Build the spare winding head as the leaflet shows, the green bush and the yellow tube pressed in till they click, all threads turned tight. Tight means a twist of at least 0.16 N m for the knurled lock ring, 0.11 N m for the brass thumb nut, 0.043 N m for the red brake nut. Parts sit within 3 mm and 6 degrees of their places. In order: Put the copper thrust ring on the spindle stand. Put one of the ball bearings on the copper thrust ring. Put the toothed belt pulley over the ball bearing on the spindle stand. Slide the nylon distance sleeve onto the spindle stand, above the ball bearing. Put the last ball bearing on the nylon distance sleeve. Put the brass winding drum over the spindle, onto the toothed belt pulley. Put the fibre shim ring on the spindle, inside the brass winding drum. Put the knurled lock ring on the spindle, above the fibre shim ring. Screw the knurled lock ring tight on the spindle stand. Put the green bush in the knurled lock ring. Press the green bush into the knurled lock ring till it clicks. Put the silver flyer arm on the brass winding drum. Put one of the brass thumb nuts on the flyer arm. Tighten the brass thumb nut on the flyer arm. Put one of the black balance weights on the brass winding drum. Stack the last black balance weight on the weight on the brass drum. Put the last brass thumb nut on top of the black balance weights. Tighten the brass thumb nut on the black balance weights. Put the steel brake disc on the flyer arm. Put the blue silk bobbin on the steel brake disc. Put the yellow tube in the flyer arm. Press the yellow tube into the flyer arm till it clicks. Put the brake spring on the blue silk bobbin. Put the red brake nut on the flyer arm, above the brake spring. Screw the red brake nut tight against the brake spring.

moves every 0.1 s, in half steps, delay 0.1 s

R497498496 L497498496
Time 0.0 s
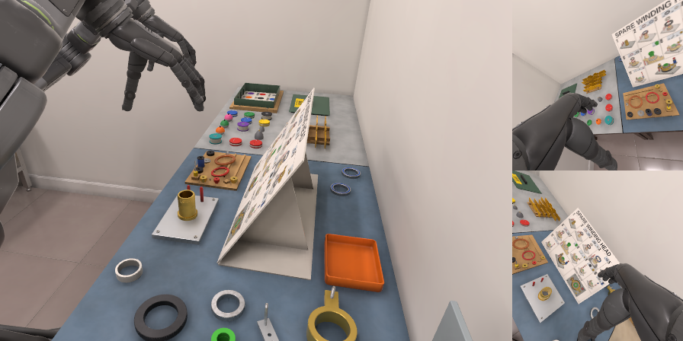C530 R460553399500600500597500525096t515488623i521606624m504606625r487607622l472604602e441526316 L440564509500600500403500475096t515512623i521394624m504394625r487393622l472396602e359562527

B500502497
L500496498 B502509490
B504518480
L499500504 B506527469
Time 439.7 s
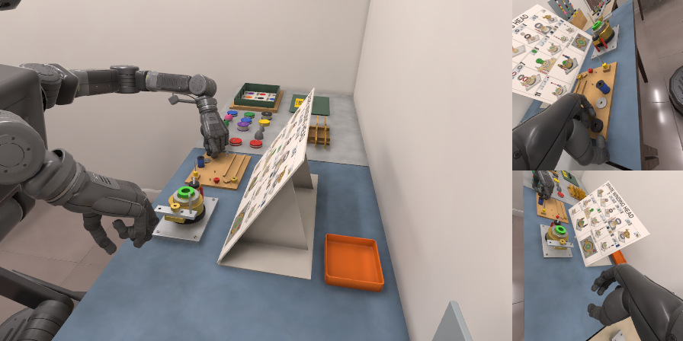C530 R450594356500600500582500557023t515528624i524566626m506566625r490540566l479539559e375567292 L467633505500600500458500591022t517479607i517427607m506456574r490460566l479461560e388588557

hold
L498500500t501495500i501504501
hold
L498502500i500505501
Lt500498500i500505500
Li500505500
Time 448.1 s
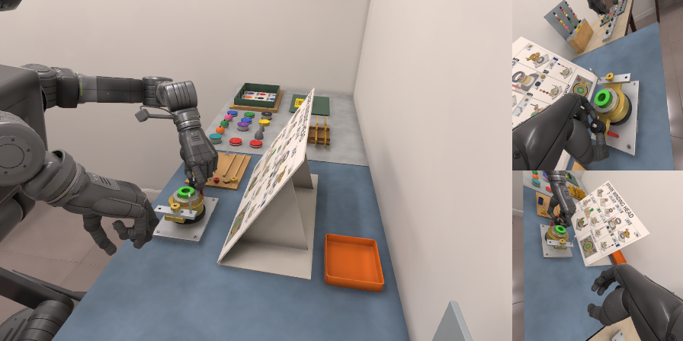C530 R450594355500600500582500557023t515528624i524566626m506566625r490540566l479539559e375567292 L465619436500600500450500587016t517476607i517433608m506456568r490459560l478460554e423589528

Lm500500505l500500503
Lm500500505r500500502
Lr500500502
Lr500500502l501500502
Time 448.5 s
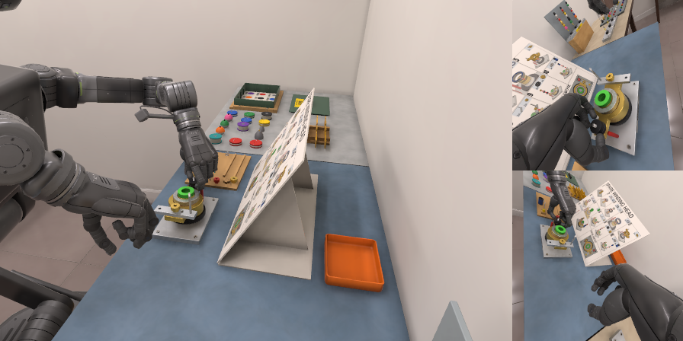C530 R450594356500600500582500557023t515528624i524566626m506566625r490540566l479539559e375567292 L465619436500600500450500587018t516477607i517430608m506456573r490459562l478460557e423589528

Lm500500501r500500502
Lr500500502
R499492508500498500500t500502500i500498500m500499500 L498490502l500501501
R503482518500496500500t501509498i500495499m500496499r500500499l500500499 L498476502r500501501e504480499
R509478535500492500500t500503499i500498499m500499499r500499500l499500500 L495462515500498500500r500501501
R516480556500486500500t500499500i500501500m500500501r500500501l500500501 L491458538500494500500
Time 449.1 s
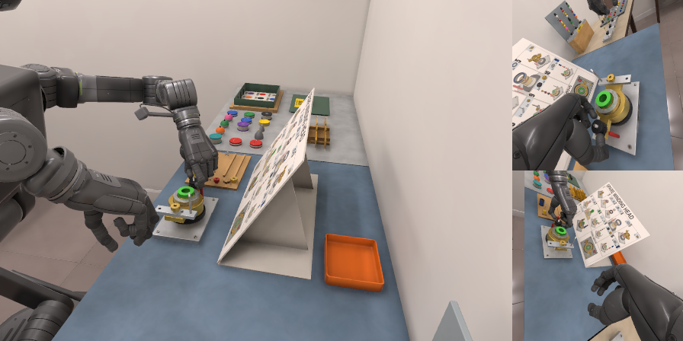C530 R451592357500600500582500558018t515531624i524563625m506564625r490540566l479539559e376567292 L465617436501600500450500587018t516477607i517430608m506456574r490459565l478461559e423587528

R522488577500480500500i500502501m500501501r500500501l500500501 L483462564500490500500
R528492595500476498500 L480466587500486500500
R531496602500476498500e586474547 L477468598500484500500
R532500604500474500500 L474470602500484500500
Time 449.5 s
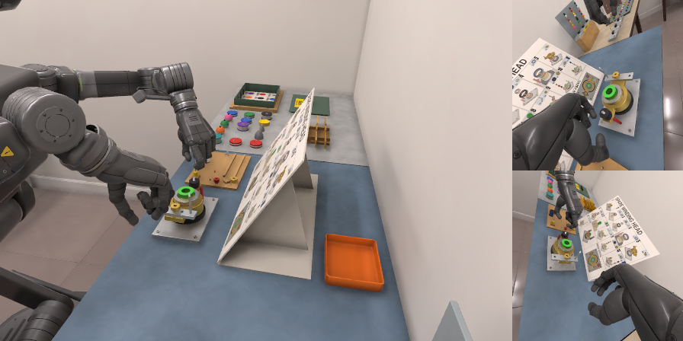C530 R456590371500600500573500568019t515530624i524564626m506564625r490540566l478539560e390563297 L462609448501600500444501583018t516477607i517430608m506456574r490460566l478461559e417583536

R532506606500474500500 L474470602500484500500
R531512602500474500500 L476472600500484502500
R531514602502474498500 L477470598500484502500
R531518600502474498500e570498570 L476470598500486500500
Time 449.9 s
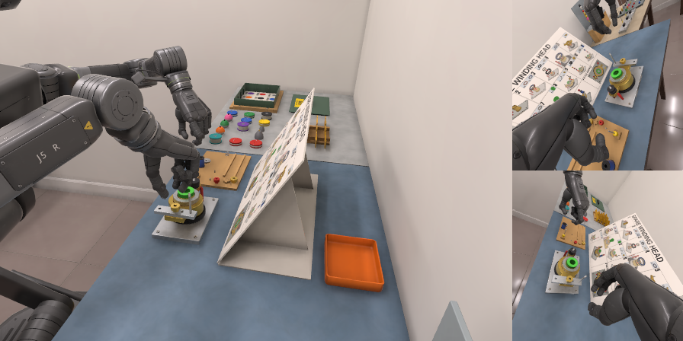C530 R463591393499600499560501580019t515530624i524564626m506564625r490540566l478539560e408560309 L458603469501600500435501576018t516477607i517430608m506456574r490460566l478461559e402580550

R531520600502474500500e567498577 L476470600502484500500
R530522598500476500500 L476470598502484500500
R530528598500476498500 L476470598500484502500
R530530596502476498500 L477470596500486502500
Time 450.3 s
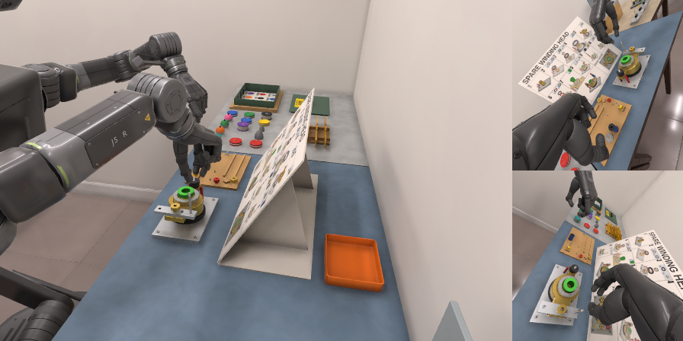C530 R470596413499600500544501590019t515530624i524564626m506564625r490540566l478539560e422560325 L454598490501600500427501568018t516477607i517430608m506456574r490460566l478461559e386577559

R530534596502474500500 L478474588500486500500
R532536594502474500500e543522598 L481476571500488500500
R529540592500476498500 L485482552500492500500
R529542590500478498500 L490486536502494500500
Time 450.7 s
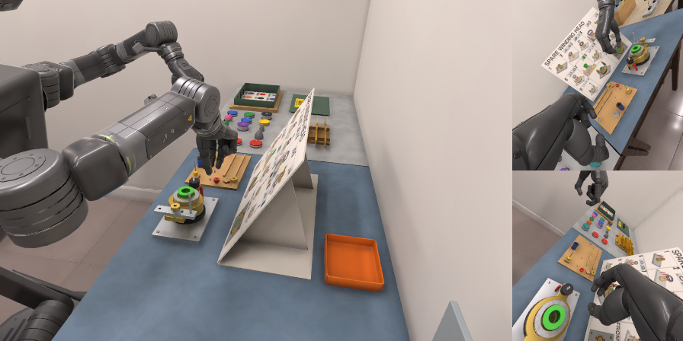C530 R477603434499600500526500596019t515530624i524564626m506564625r490540566l478539560e433565344 L449593508501600500420501560018t516477607i517430608m506456574r490460566l478461559e371574564

R529546590502478500500 L493492520
R528546586502478500500 L497494507
R524546575502480498500
R519542559500484498500
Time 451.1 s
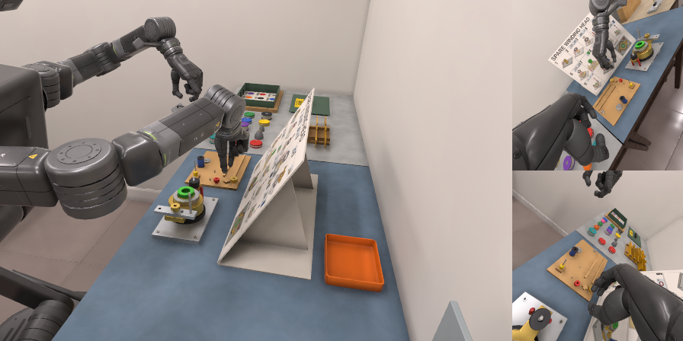C530 R484613453499600500510500599019t515530624i524564626m506564625r490540566l478539560e438571367 L449591514501600500419500558018t516477607i517430608m506456574r490460566l478461559e368573564

R514534540500488498500
R506526523 L497498496
R502516510502498498500
R500506502
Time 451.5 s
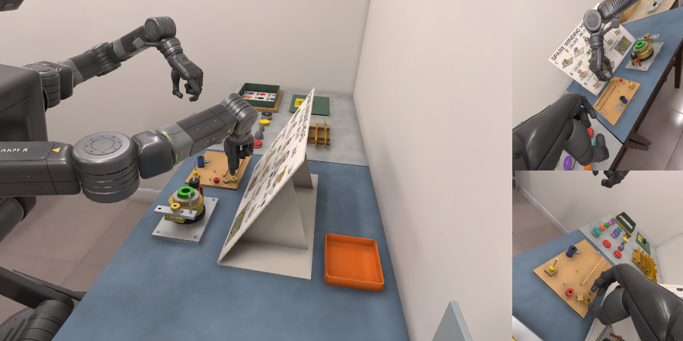C530 R487621463500600499501501600019t515530624i524564626m506564625r490540566l478539560e437576382 L449591514501600500419500558018t516477607i517430608m506456574r490460566l478461559e368573564

hold
R498498498500500500500
hold
hold
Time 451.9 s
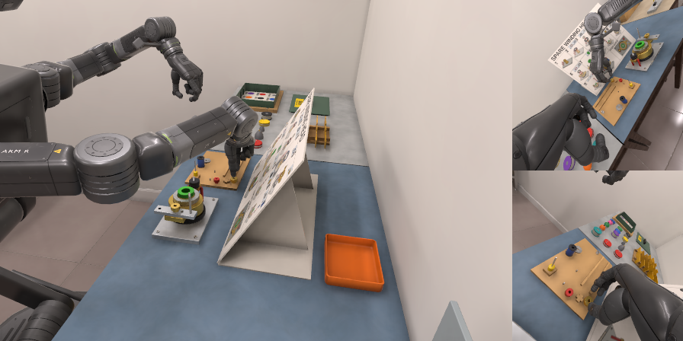C530 R487622463500600500501500600019t515530624i524564626m506564625r490540566l478539560e437577383 L449591514501600500419500558018t516477607i517430608m506456574r490460566l478461559e368573564

hold
hold
R497496494 L497496496
R499496494 L499496494
hold
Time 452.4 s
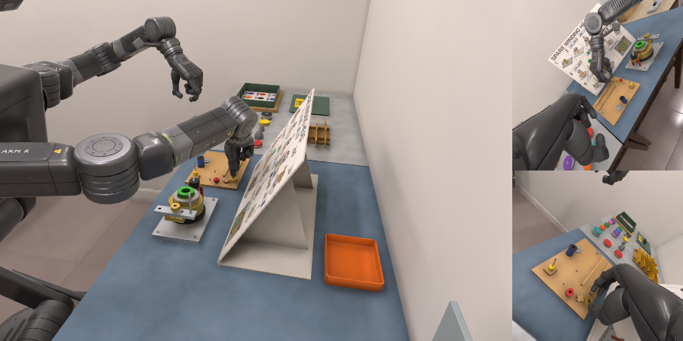C530 R487622463500600500501500600019t515530624i524564626m506564625r490540566l478539560e437577382 L448591514501600500419500558018t516477607i517430608m506456574r490460566l478461559e368573564

hold
hold
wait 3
R496506499
R496516499e498504502
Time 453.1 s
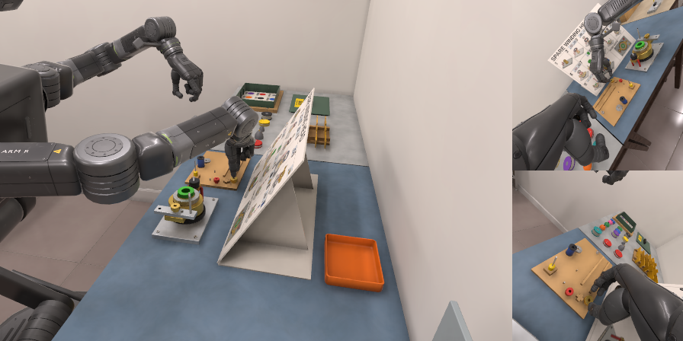C530 R487622463500600500501500600019t515530624i524564626m506564625r490540566l478539560e437577382 L449591513501600500419500558018t516477607i517430608m506456574r490460566l478461559e369573564

R496524499
R498524498
R498520498
R498512498
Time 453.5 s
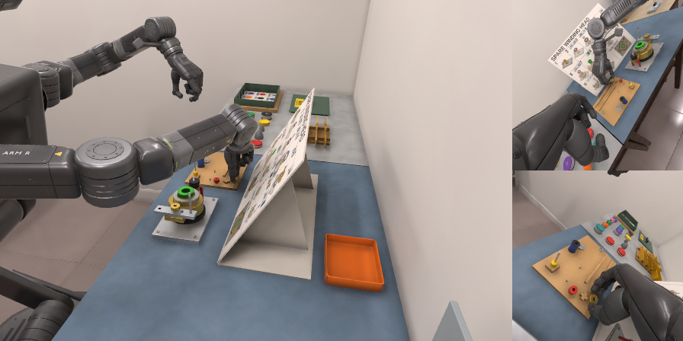C530 R487627463500600500501500600019t515530624i524564626m506564625r490540566l478539560e437579382 L449591513501600500419500558018t516477607i517430608m506456574r490460566l478461559e368573564

hold
hold
Rt500502501i500496500m500497500
Rt500504501i500494500m500495500
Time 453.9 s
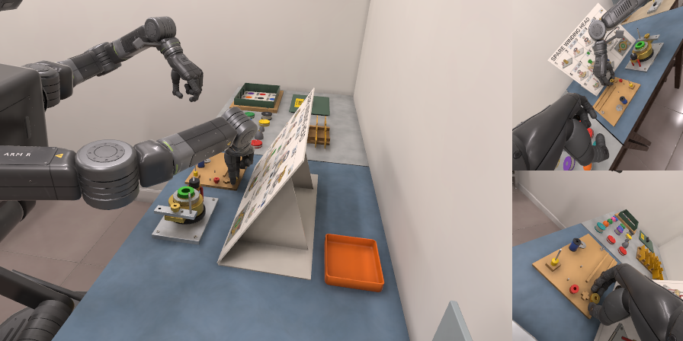C530 R487628463500600500501500600019t515530624i524564626m506564625r490540566l478539560e437580382 L449591513501600500419500558018t516477607i517430608m506456574r490460566l478461559e368573564

Rt500505500i500493500m500495500
Rt500501500i500493500m500500499
Rt500504499i500498499m500498499
Rt500509497i499497498m500496498r500500498l501500499
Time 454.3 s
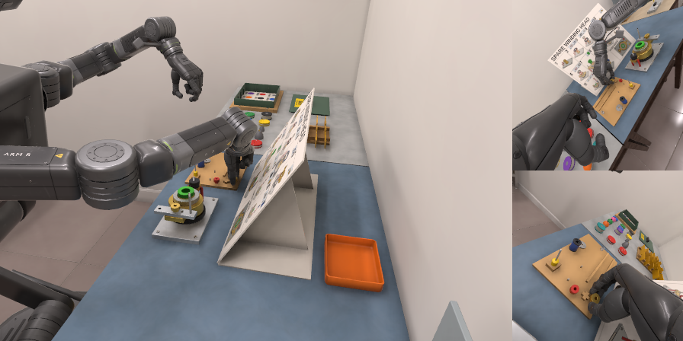C530 R487628463500600500501500600013t515531625i524557627m506561625r490540566l478539560e437580382 L449591513501600500419500558018t516477607i517430608m506456574r490460566l478461559e368573564

Rt501512497i499497498m500495499r500500497l501500497
Rr500500497
Rt501509497i499495498m500495498r500500497l501500497
Rr500500497
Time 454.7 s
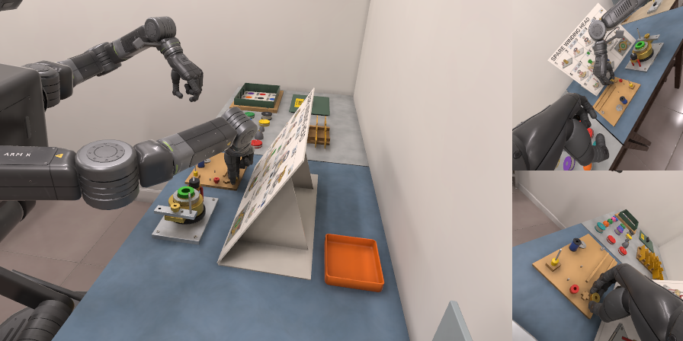C530 R487628463500600500501500600011t515533625i524558626m506561626r490540563l479539557e437580382 L449591513501600500419500558018t516477607i517430608m506456574r490460566l478461559e368573564

Rr500500497l500500498
Ri499496499r500500497l500500498
hold
Rr500501497l500501498
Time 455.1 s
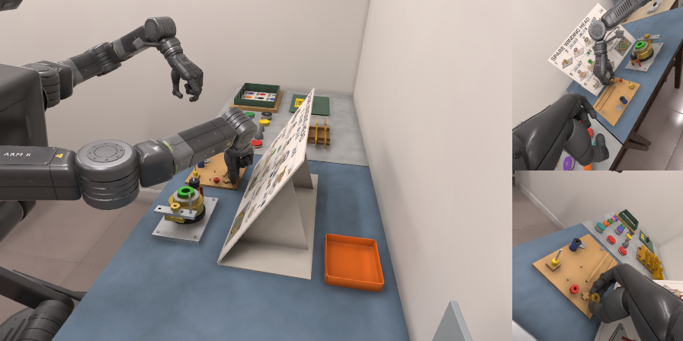C530 R487628463500600500501500600012t515533624i524558625m506560625r490540560l479539554e437580382 L449591513501600500419500558018t516477607i517430608m506456574r490460566l478461559e368573564

R497494496
R497490496
R497482496r499501499l500501499
R497476496
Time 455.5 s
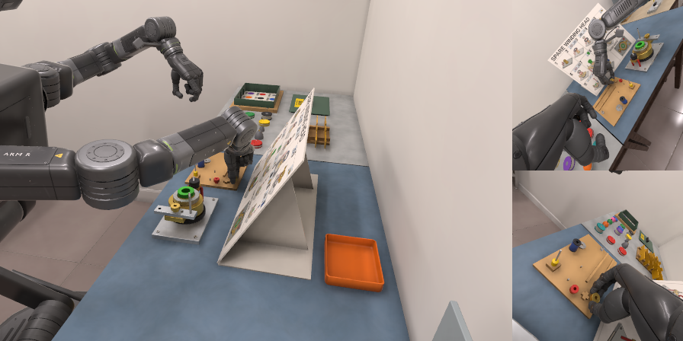C530 R487627463500600500501500600011t516533624i524558626m506560625r490541558l479540553e437579382 L449591513501600500419500558018t516477607i517430608m506456574r490460566l478461559e368573564

R493468493500496500500
R487464486500492500500t500509498r500502499l500501499
R482460479500488500500
R476458470500486500500
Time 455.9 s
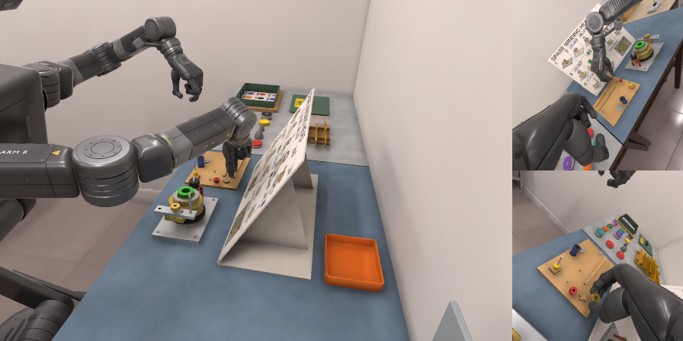C530 R485621461500600500497500600012t515533624i524558626m506560625r490543557l478541551e437577380 L449591513501600500419500558018t516477607i517430608m506456574r490460566l478461559e368573564

R469454465500480500500e501478463
R461452456500476500500e503478459
R457454453500474500500e500482455
R454454448500470500500t501510497i499495498e499486453
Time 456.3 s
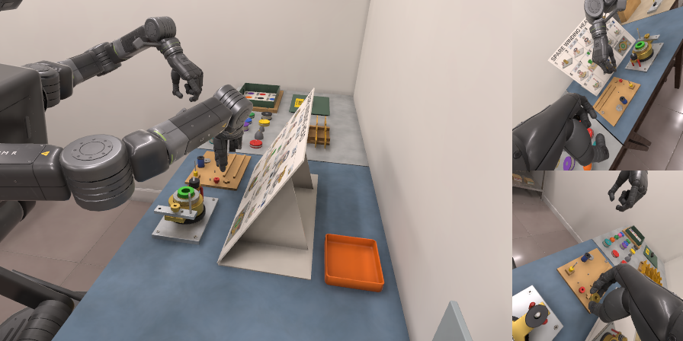C530 R479612454501600500483500598012t515533625i524558626m506560625r490543556l478542551e438573372 L449591513501600500419500558018t516477607i517430608m506456574r490460566l478461559e368573564

R454462448500470502500t501512497i499494498m500494498e498490458
R456472451500472502500t501513496
R461478456500476502500
R466486460500478500500i498494498m499493497
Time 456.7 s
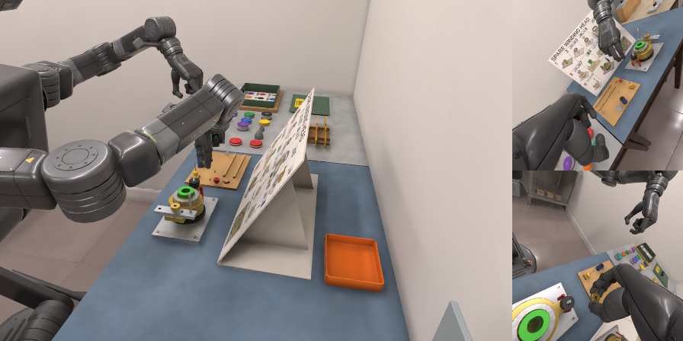C530 R470605444501600500463500593011t515533624i524558625m507561626r490543556l478542551e437571362 L449591513501600500419500558018t516477607i517430608m506456574r490460566l478461559e368573564

R471494467500480500500t501510497m499494497
R474502472498484502500t501508498i499495499m500495498
R480508479498490502500
R489512486500494500500i499495498
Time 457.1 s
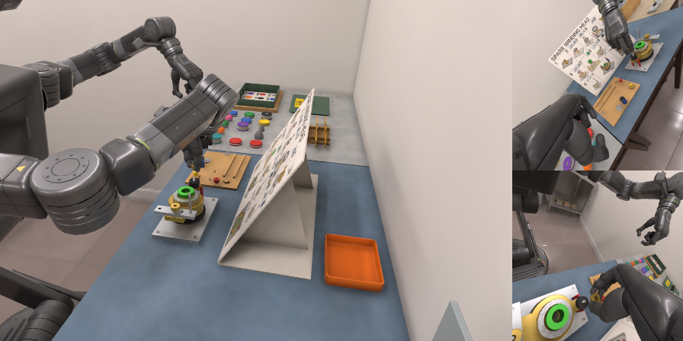C530 R464605438500600500452500587011t516533625i524558626m506560625r490543556l478542551e436572357 L449591513501600500419500558018t516477607i517430608m506456574r490460566l478461559e368573564

R495512493
hold
R498500498
hold
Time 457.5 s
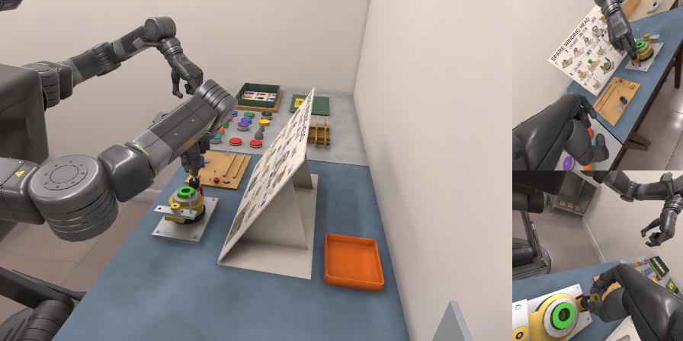C530 R464607437500600500450500587012t516533625i524558625m507560625r490543556l478542551e436573355 L449591513501600500419500558018t516477607i517430608m506456574r490460566l478461559e368573564

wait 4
R498500498
R499502496
R499504496
R499506496
R498508498
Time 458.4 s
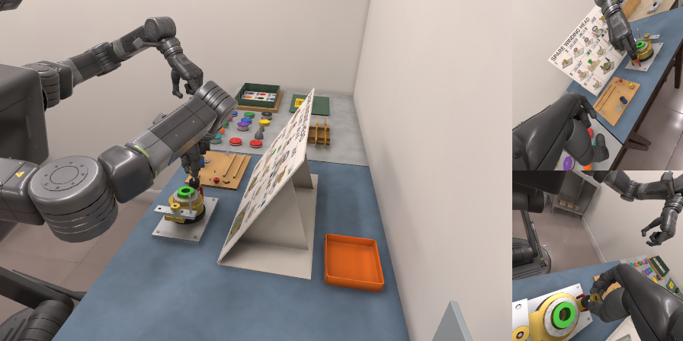C530 R464608437500600500450500587012t516533625i524558625m507560625r490543556l478542551e436574355 L449591513501600500419500558018t516477607i517430608m506456574r490460566l478461559e368573564

R498508498
R498508498
R497508496
R497506496
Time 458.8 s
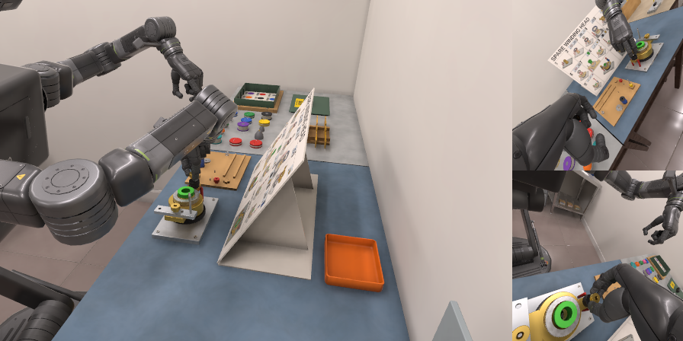C530 R464610437500600500450500587012t516533625i524558625m507560625r490543556l478542551e436575355 L449591513501600500419500558018t516477607i517430608m506456574r490460566l478461559e368573564

hold
R498498498t501511497m499494498
hold
hold
Rm500495498
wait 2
R498498498500520500500t501512497
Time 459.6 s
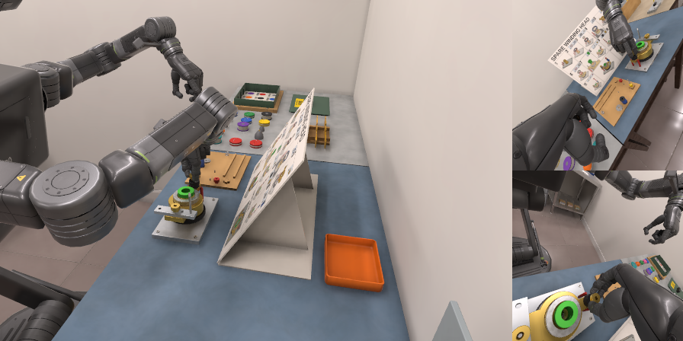C530 R464611437500600500450500587011t515533625i524558625m506560625r490543556l478542551e436576355 L449591513501600500419500558018t516477607i517430608m506456574r490460566l478461559e368573564

R498498498500544500500
R498498498500566500500t501511497i499496499
R498498498500580500500e483480442
R498498498502588500500
